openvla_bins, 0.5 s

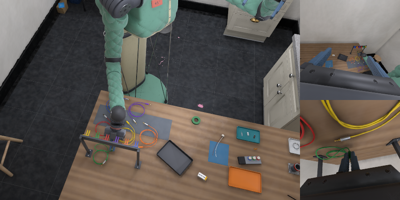R -212 274 1358, -19 95 26, 97 21 -7, 8. L 430 -361 951, -55 83 -4, -82 -53 22, 110. Camera 1358, 4 -50 -87

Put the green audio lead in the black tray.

129 126 131 128 128 128 176 128 128 128 128 128 128 255
